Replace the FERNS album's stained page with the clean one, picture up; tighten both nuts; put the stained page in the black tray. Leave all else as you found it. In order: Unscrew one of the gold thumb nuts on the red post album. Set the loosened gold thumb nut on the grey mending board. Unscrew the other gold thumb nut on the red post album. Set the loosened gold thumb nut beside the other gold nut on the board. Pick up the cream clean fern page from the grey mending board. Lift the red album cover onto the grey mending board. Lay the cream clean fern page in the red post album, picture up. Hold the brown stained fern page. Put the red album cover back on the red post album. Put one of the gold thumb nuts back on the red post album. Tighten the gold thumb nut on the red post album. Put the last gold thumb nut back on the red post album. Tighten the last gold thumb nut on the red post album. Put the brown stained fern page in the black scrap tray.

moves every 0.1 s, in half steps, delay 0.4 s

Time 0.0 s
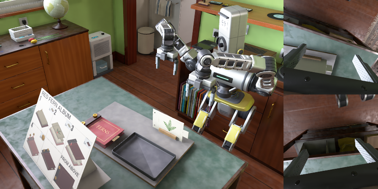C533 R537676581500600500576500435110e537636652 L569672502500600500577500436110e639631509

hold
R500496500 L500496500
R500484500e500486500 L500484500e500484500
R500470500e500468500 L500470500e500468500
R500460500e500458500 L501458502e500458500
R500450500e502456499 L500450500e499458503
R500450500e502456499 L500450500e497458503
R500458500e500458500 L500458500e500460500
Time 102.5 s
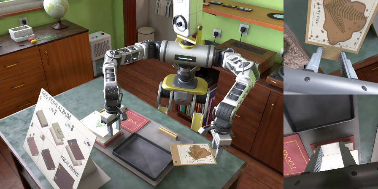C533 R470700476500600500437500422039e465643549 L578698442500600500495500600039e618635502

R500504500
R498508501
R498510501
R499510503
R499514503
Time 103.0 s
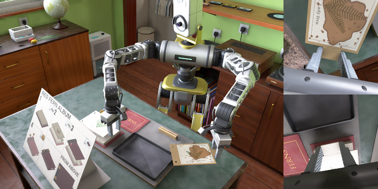C533 R470700476500600500437500422039e465643549 L578698442500600500495500600039e618635502

R498518501
R500520500
R500516500
R499510498
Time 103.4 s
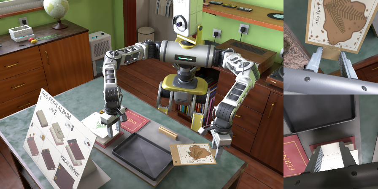C533 R470703477500600500437500422039e464644549 L578698442500600500495500600039e618635502

R497506497
R501504497
R504504501
R504504505
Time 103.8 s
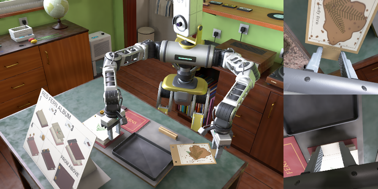C533 R470706477500600500437500422039e465646548 L578698442500600500495500600039e618635502

R502502506
R499502503
R496504499
R497508499
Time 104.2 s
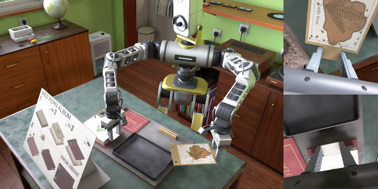C533 R470707477500600500437500422039e464646549 L578698442500600500495500600039e618635502

R499510498
hold
hold
R500500500
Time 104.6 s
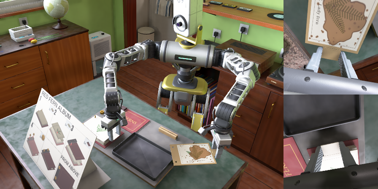C533 R470708477500600500437500422039e464646548 L578698442500600500495500600039e618635502

hold
R500500500500500500521
hold
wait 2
R500498500
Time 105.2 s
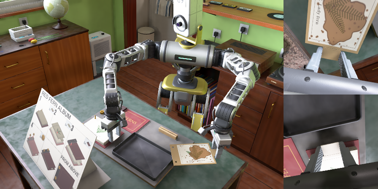C533 R470709477500600500437500422039e464647548 L578698442500600500495500600039e618635502

R500490500
R501478502
R499468509500492500500
R499464521500480500488
R500472551500456500500
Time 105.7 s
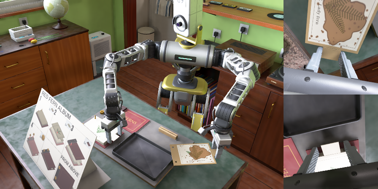C533 R470708477500600500437500422060e464646548 L578698442500600500495500600039e618635502

R499484580500430500500
R496496596500416500500
R498502602502410499500
R497502606502406499500
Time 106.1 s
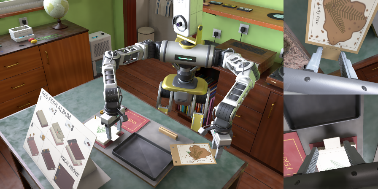C533 R470702480500600499447500416048e459643554 L578698442500600500495500600039e618635502

R498502610502404499500e456500597
R497504606502406499500
R498504595502416499500
R499504574502436499500
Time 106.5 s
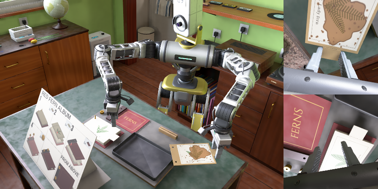C533 R469701501500600499508499400048e446643573 L578698442500600500495500600039e618635502

R499502549500456500500
R499500523502478499500
R501500508502492499500
hold
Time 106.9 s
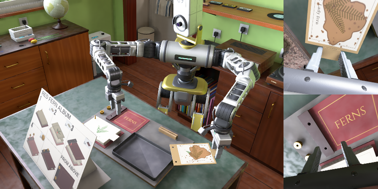C533 R468701523500600499567499426048e440645591 L578698442500600500495500600039e618635502

hold
R500516500
R500530500
R500538500
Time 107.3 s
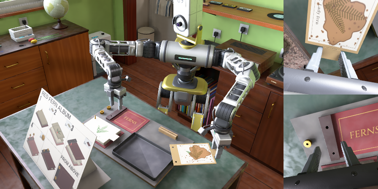C533 R468701528500600500578500438048e439645594 L578698442500600500495500600039e618635502

R500538500
R500530500
R500518500
R500508500
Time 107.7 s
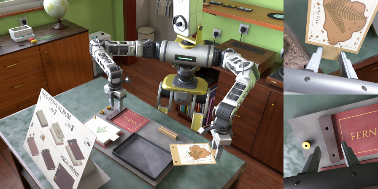C533 R468706528500600500578500437048e439647594 L578698442500600500495500600039e618635502

R500504500
hold
hold
R500498500500500500472
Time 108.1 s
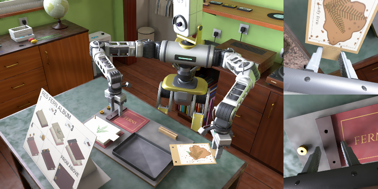C533 R468711528500600500578500437048e439648593 L578698442500600500495500600039e618635502

hold
hold
R500500500
hold
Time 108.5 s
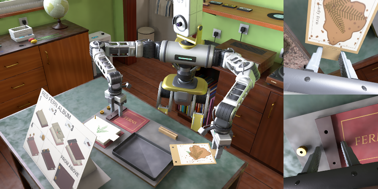C533 R468712528500600500578500437043e439648593 L578698442500600500495500600039e618635502

hold
R500488500
R500472500
R497454497
R491444490
R474452471e505476484
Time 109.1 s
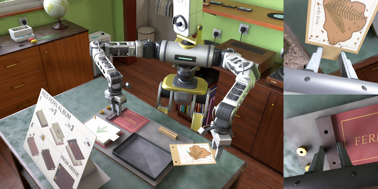C533 R468711528500600500578500437029e439648594 L578698442500600500495500600039e618635502

R454470450e507482470
R435486429e510492455
R425498417e516494440
R425502417
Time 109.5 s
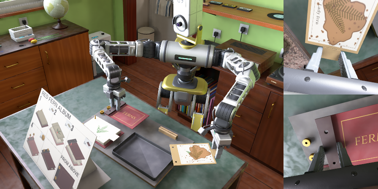C533 R465700525500600500578500437029e439645592 L578698442500600500495500600039e618635502

R431502426499500503500
R448500443
R465500463
R484502482
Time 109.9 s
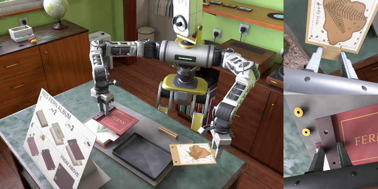C533 R450699508501600501578500437029e443643579 L578698442500600500495500600039e618635502

hold
R500500500
hold
R499498503
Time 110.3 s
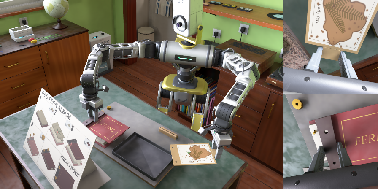C533 R442699499500600500578500437029e447644571 L578698442500600500495500600039e618635502

R494500506
R489500510
R480500517
R475500521499500498500
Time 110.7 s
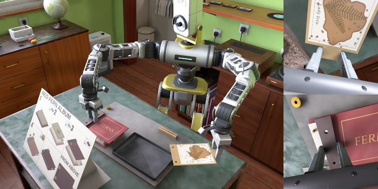C533 R442699499500600500578500437029e447644571 L578698442500600500495500600039e618635502

R477500520
R485502513
R494504506
R499506503
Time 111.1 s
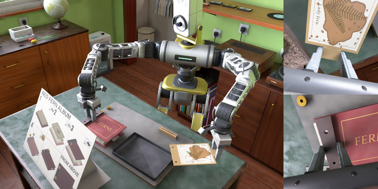C533 R438699502500600500578500437029e445644574 L578698442500600500495500600039e618635502

R500510500
R500514500
R500516500
R500516500
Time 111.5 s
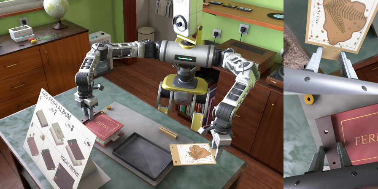C533 R436700504501600500578500437029e444645576 L578698442500600500495500600039e618635502

R500514500
R500512500
R500512500
R500512500
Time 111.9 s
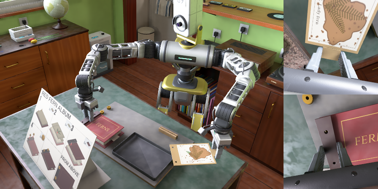C533 R436703504501600500578500437029e444646576 L578698442500600500495500600039e618635502

hold
hold
hold
R500500500500500500519
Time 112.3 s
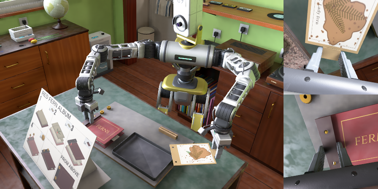C533 R436706504501600500578500437029e444647576 L578698442500600500495500600039e618635502

hold
hold
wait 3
R500496500
R500488500
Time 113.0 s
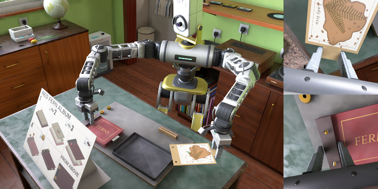C533 R436706504500600500578500437048e444647576 L578698442500600500495500600039e618635502

R504480507500500500482
R511474520
R520478542
R533488567
R539498582
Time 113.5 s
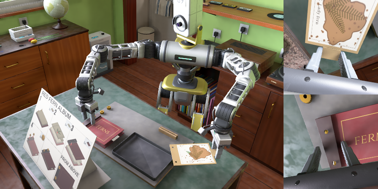C533 R436705504501600500578500437046e444646577 L578698442500600500495500600039e618635502

R542502583e484502581
R535504569
R524504547
R513504527
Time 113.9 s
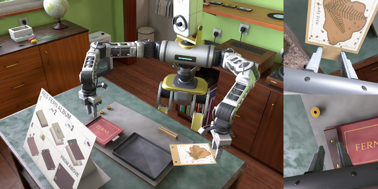C533 R441701516500600500578500437030e440646590 L578698442500600500495500600039e618635502

R506500511
hold
R500500500
hold
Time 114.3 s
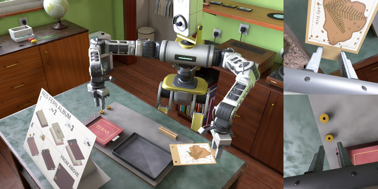C533 R448702529500600500578500437030e438647601 L578698442500600500495500600039e618635502

R500508500
R502522499
R502534499
R500538500
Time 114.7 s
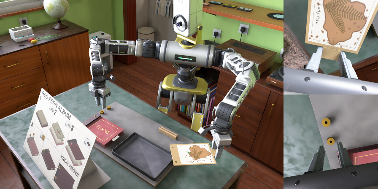C533 R448702530500600500578500437030e438647601 L578698442500600500495500600039e618635502

R500534500
R500526500
R500514500
hold
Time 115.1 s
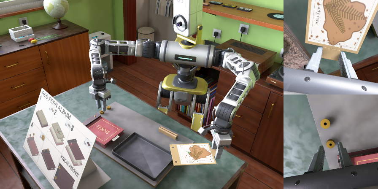C533 R448708529501600500578500437030e438649601 L578698442500600500495500600039e618635502

hold
R500500500500500500486
hold
hold
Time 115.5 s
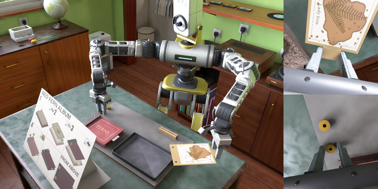C533 R448712530500600500578500437030e438649601 L578698442500600500495500600039e618635502

hold
hold
hold
R500486500
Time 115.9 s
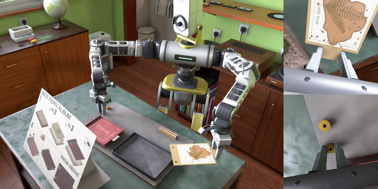C533 R448712530500600500578500437019e438649601 L578698442500600500495500600039e618635502

R499472498
R496456493
R490448482
R476452457
R462462435
R452470417e518474419
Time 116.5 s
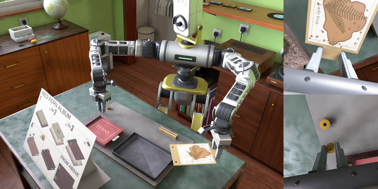C533 R448706529500600500578500437019e438648600 L578698442500600500495500600039e618635502

R450474411
R451476413499500503500
R454482423
R466486440
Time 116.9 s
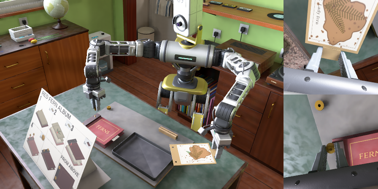C533 R440697516501600501578499437019e441644588 L578698442500600500495500600039e618635502

R476492459
R487496481
hold
hold
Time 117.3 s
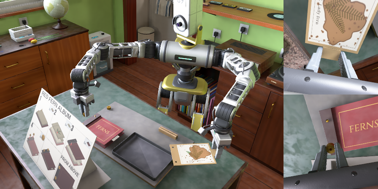C533 R431693499501600500578500437019e448642569 L578698442500600500495500600039e618635502

hold
R498516501
R497530499
R497538499
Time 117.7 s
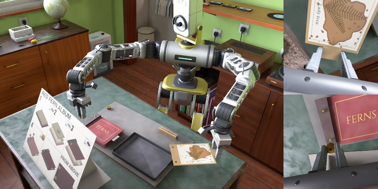C533 R429692497500600500578500437019e450642565 L578698442500600500495500600039e618635502

R500538500
R501530502
R500520500
R500512500
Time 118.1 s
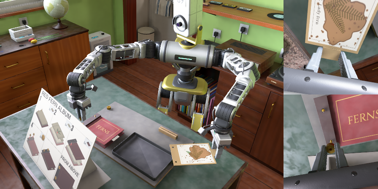C533 R429698496500600500578500437019e450644565 L578698442500600500495500600039e618635502

R498508501500508500500
R498504501501550502500
R498504501501594502500
R498504501500614500500
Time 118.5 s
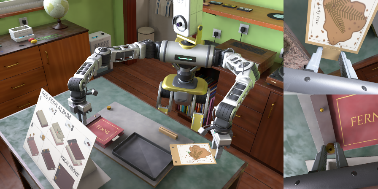C533 R429703496500600500578500437019e450646566 L578698442500600500495500600039e618635502

R498504501500618500500
R498504501500618500500
R498504501500618500500e500494500
R498504501500618500500
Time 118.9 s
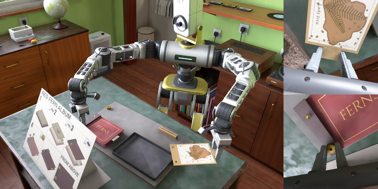C533 R429703496500600500530500405019e449646566 L578698442500600500495500600039e618635502

R498504501500618500500
R498504501500618500500
R498504501500618500500
R498504501500618500500
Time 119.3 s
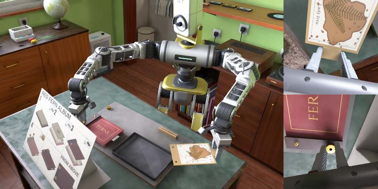C533 R429703496500600500444500417019e450646566 L578698442500600500495500600039e618635502

R498504501500618500500e501490497
R498504501500618500500
R498504501502618499500
R498504501502618499500
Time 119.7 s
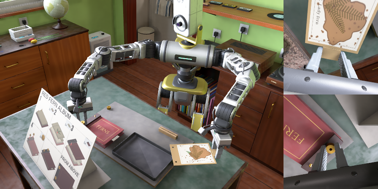C533 R429703496500600500400500492019e450645566 L578698442500600500495500600039e618635502

R498504501500618500500
R498504501500618500500
R498504501500618500500
R498504501500618500500
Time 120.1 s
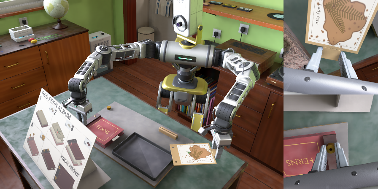C533 R429703496500600500431500573019e450644565 L578698442500600500495500600039e618635502

R498504501502618499500
R498504501502618499500
R498504501500618500500
R498504501500618500500e502490499
